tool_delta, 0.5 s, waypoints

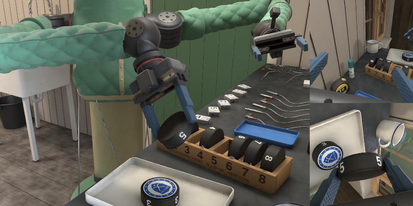R 36 249 559, 33 72 -62, 73 -61 -32, 72. L 351 165 875, -12 11 -99, -96 25 15, 110. Camera 397, 0 34 94, 100 0 0

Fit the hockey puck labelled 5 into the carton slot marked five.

R559525483501512587490 L500500500500500500500
